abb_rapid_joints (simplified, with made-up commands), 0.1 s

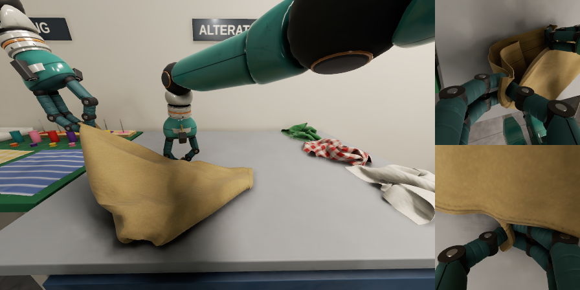R joints 99 2 -68 32 74 -76 -60, 590 109 778, 8 8 -99, -34 94 4, 1, tips 0 -7 142, 12 11 145, -12 10 145. L joints 95 84 -79 92 -61 70 -66, 519 297 915, 0 -38 -93, 1 -93 38, 0, tips 0 5 142, 12 -9 145, -12 -8 145. Torso joints 431. Base. Head 0 23. Camera 195 0 1002, 92 0 -39, 0 -100 0
T_ROB_R: MoveAbsJ [99.3,2.3,-68.0,32.1,73.9,-75.6,-59.8], v10, fine, tool0;
T_ROB_R: g_MoveTo 0.6;
T_ROB_R: Set_thumb [0.0,-7.0,142.3];
T_ROB_R: Set_index [11.5,10.9,144.5];
T_ROB_R: Set_middle [-11.5,10.4,144.8];
T_ROB_L: MoveAbsJ [94.9,83.6,-78.9,91.6,-61.0,69.9,-65.9], v10, fine, tool0;
T_ROB_L: g_MoveTo 0.0;
T_ROB_L: Set_thumb [0.0,4.8,142.0];
T_ROB_L: Set_index [11.5,-9.0,144.9];
T_ROB_L: Set_middle [-11.5,-8.4,144.8];
Set_torso [431.0];
Set_base [0.0,0.0,0.0];
Set_head [-0.1,22.9];

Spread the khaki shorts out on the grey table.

T_ROB_R: MoveAbsJ [99.0,9.3,-70.3,45.2,74.1,-76.1,-53.4], v600, fine, tool0;
T_ROB_R: g_MoveTo 0.0;
T_ROB_R: Set_thumb [0.0,11.8,131.4];
T_ROB_R: Set_index [11.5,-4.6,138.1];
T_ROB_R: Set_middle [-11.5,-5.9,137.4];
T_ROB_L: MoveAbsJ [96.3,82.9,-79.0,92.2,-62.2,70.7,-63.6], v60, fine, tool0;
T_ROB_L: g_MoveTo 0.2;
T_ROB_L: Set_thumb [0.0,-13.1,131.5];
T_ROB_L: Set_index [11.5,7.7,136.8];
T_ROB_L: Set_middle [-11.5,8.1,136.8];
Set_base [-0.2,0.0,0.0];
